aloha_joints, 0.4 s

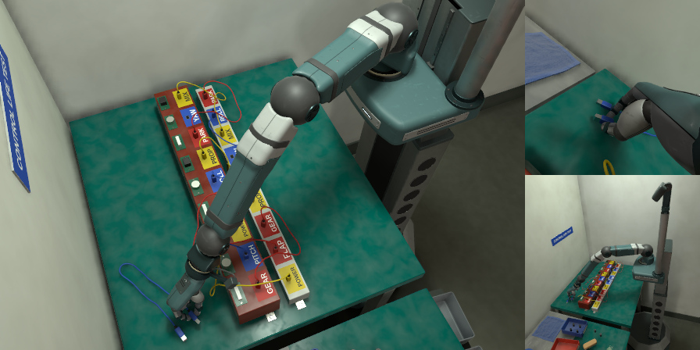R joints -24 80 61 2 21, 700 310 33, -6 20 -98, 99 13 -4, 2, tips 16 35 124, 16 59 125, 6 45 62. Torso joints 783. Base. Camera 689 729 1226, -21 -51 -83, -92 38 0
[-0.414, 1.393, 1.067, 0.044, 0.361, 0.02, 0.016, 0.035, 0.124, 0.016, 0.059, 0.125, 0.006, 0.045, 0.062, 0.783, 0.000, 0.000, 0.000]

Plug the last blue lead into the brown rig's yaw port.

[-0.414, 1.375, 1.083, 0.048, 0.362, 0.00, 0.016, 0.043, 0.121, 0.017, 0.052, 0.122, 0.006, 0.045, 0.063, 0.783, 0.000, 0.000, 0.000]
